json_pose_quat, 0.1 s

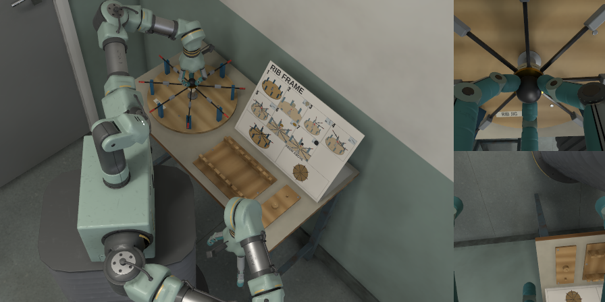R 327 -131 226, 0 0 -100, 0 100 0, 142, tips 0 -82 147, 71 41 147, -71 41 147. L 241 619 101, 0 0 -100, 90 -44 0, 22, tips 0 18 146, 17 -10 146, -17 -9 146. Base. Camera 189 -698 1592, 9 55 -83, 100 -9 4
{"right": {"position": [0.327, -0.131, 0.226], "rotation": [0.001, -0.001, -1.000, 0.001], "gripper": 0.142, "thumb": [0.000, -0.082, 0.147], "index": [0.071, 0.041, 0.147], "middle": [-0.071, 0.041, 0.147]}, "left": {"position": [0.241, 0.619, 0.101], "rotation": [0.000, 0.847, 0.532, -0.001], "gripper": 0.022, "thumb": [0.000, 0.018, 0.146], "index": [0.017, -0.010, 0.146], "middle": [-0.017, -0.009, 0.146]}, "base": [0.000, 0.000, 0.000]}

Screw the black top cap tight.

{"right": {"position": [0.327, -0.131, 0.225], "rotation": [0.000, -0.001, -1.000, 0.001]}, "left": {"position": [0.240, 0.619, 0.100], "rotation": [0.001, 0.970, 0.242, -0.001], "gripper": 0.007, "thumb": [0.000, 0.010, 0.143], "index": [0.006, -0.003, 0.140], "middle": [-0.005, -0.004, 0.140]}}
